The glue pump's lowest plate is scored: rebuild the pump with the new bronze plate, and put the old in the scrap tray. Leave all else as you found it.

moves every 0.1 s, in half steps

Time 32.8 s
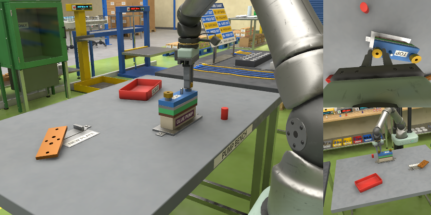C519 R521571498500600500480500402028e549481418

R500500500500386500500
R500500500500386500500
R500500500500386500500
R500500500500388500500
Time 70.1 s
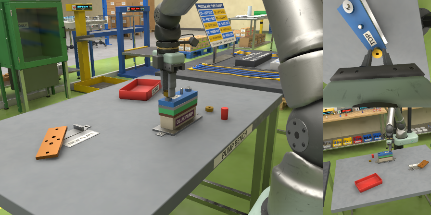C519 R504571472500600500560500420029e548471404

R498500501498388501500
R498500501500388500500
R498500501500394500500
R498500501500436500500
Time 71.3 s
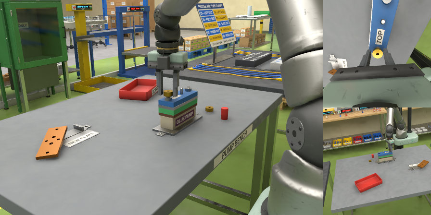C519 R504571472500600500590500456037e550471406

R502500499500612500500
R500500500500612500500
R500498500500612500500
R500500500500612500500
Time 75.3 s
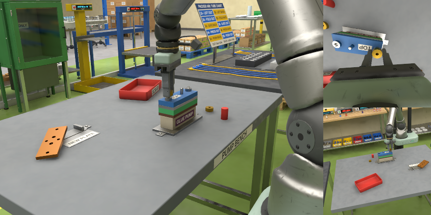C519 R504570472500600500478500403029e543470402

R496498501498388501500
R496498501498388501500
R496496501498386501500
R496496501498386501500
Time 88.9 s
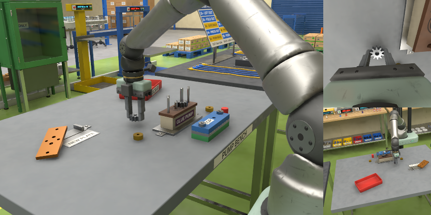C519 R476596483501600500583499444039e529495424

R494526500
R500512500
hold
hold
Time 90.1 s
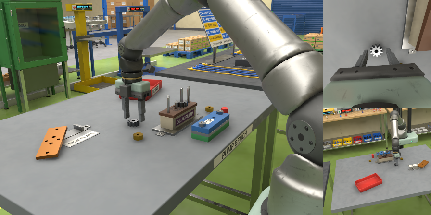C519 R476593483500600500582500442054e529495423

R547432507500514500500
R565432509500516500500
R575440510500516500500
R583452513500516500500
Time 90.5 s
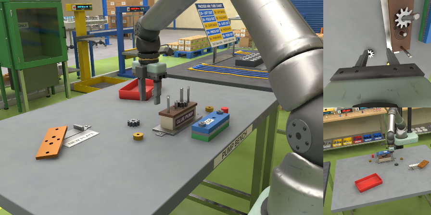C519 R491579486500600500574500433054e538485418

R587460514500516500500
R591476513500516500500
R589494511498516501500
R569520510498514501500
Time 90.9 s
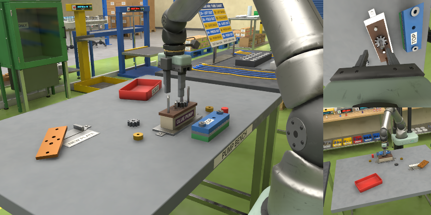C519 R511575488499600500565500424054e548479415

R545542508499510498500
R520544504499506498500
R507536502500504500500
R502520499
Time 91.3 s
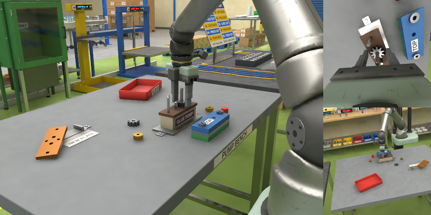C519 R515584489500600500562500421054e549481418

hold
hold
R498500501
hold
hold
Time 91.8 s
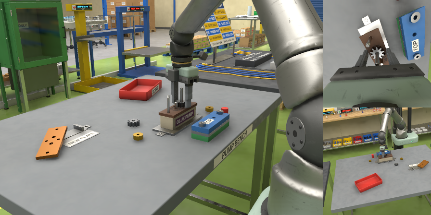C519 R515584489500600500562500421054e549481418

R500500500500500500460
R500500500500500500460
R500500500500500500460
R500500500500500500490
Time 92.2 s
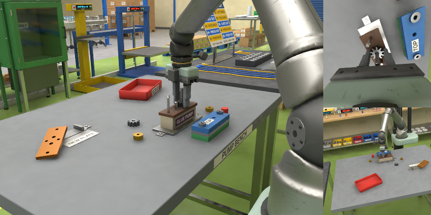C519 R515584489500600500562500421039e549481418

R500490500500500500490
R500470500500500500490
R500448500
R500434500
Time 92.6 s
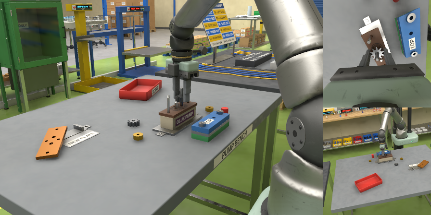C519 R515578489500600500562500421039e550479416

R500430500
R500430500
R492448503
R477476506
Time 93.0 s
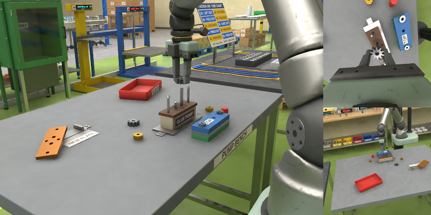C519 R515564489500600500561500421039e550475412

R457512511
R440544517
R430564518
R430572518
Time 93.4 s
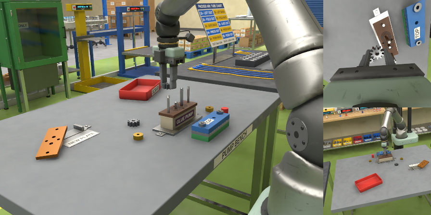C519 R502572492500600499562499421039e544482418

R434576519502500499500
R436578518
R443578513
R455574511
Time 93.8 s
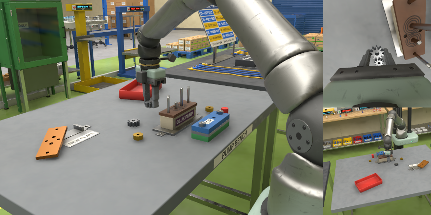C519 R488589496501600500562499421039e534496426

R471562508
R486542503
R498520501
R500506500
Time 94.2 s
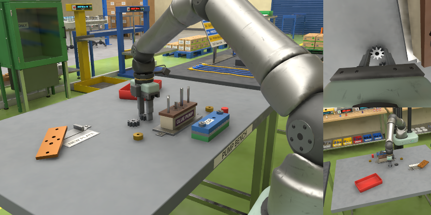C519 R484599497500600500562500421039e530502429

hold
hold
R500502500500500500515
hold
hold
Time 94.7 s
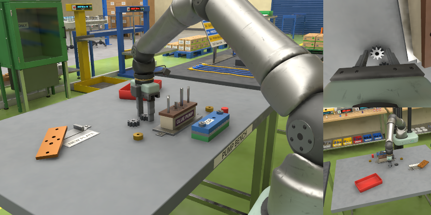C519 R484599497500600500562500421054e530502429

hold
R502490499
R502472499500498500500
R508448497500492500518
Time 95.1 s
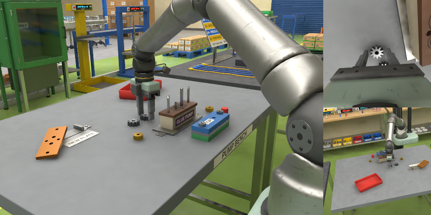C519 R485597497500600500562500422054e531501429

R520428491500486500500
R541422484500484500500
R558430478500482500500
R569444472500480500500
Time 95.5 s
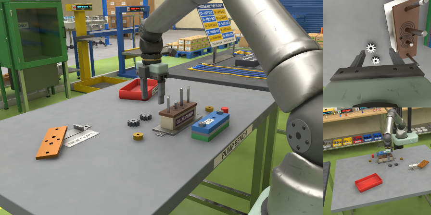C519 R493581494500600501571500430072e538489423

R577458467498480501500
R577478467498482501500
R569504472499484498500
R550528480499488498500
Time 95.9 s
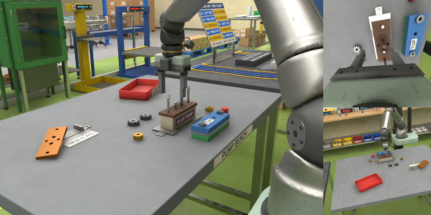C519 R509576487500600500580500441072e549478415

R526544491500492500500
R508548497
R502542499
R500528500
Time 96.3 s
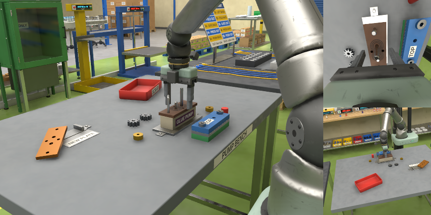C519 R513585485500600500583500444072e550480417

hold
hold
hold
R500500500500500500460
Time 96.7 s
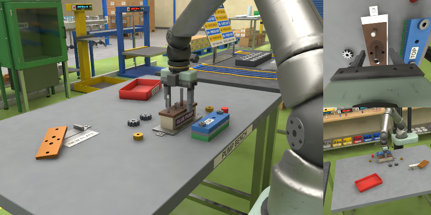C519 R513587485500600500582500443072e550481418

R500500500500500500460
R500500500498500501460
R500500500500500500490
R500500500500500500490
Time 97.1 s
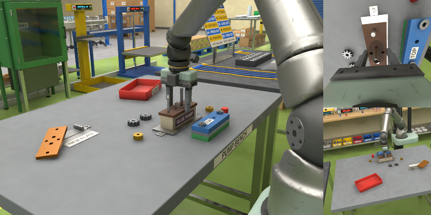C519 R513587485500600500583500444056e550481418

R500500500500500500490
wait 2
R500496500
R500484500e503486503
R500466500e503468503
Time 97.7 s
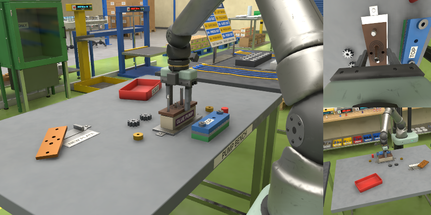C519 R513585485500600500583500444056e551480418

R501450502500500500500e502456499
R500438500e500452494
R500446500e501454496
R500454500e501458497
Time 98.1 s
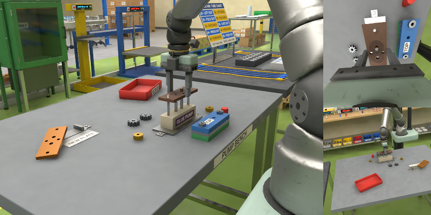C519 R513573485500600500583500444056e551470417

R500460500e500460500
R500456500e500460500
R500464500e499462503
R500480500e499474503
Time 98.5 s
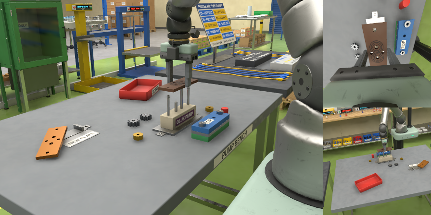C519 R513566485500600500583500444056e551461418

hold
hold
hold
hold
hold
